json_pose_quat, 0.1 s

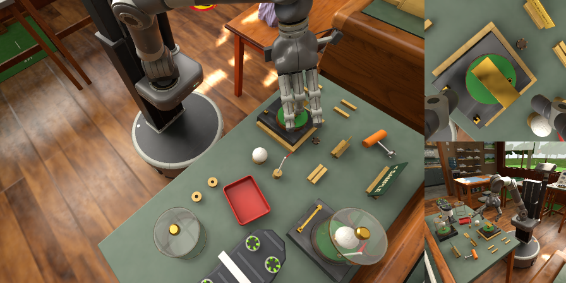R 647 43 993, 27 -2 -96, 64 -74 19, 83, tips 0 -54 176, 30 123 159, 0 52 178, -30 124 157. Base. Camera 787 -382 1501, -37 31 -88, 74 66 -8
{"arm": {"position": [0.647, 0.043, 0.993], "rotation": [0.057, 0.925, 0.355, 0.122], "gripper": 0.083, "thumb": [0.000, -0.054, 0.176], "index": [0.030, 0.123, 0.159], "middle": [0.000, 0.052, 0.178], "ring": [-0.030, 0.124, 0.157]}, "base": [0.000, 0.000, 0.000]}

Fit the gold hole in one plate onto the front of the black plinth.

{"arm": {"position": [0.643, 0.044, 0.993], "rotation": [0.091, 0.871, 0.460, 0.147], "gripper": 0.084, "thumb": [0.000, -0.055, 0.176], "index": [0.030, 0.125, 0.156], "middle": [0.000, 0.053, 0.178]}}
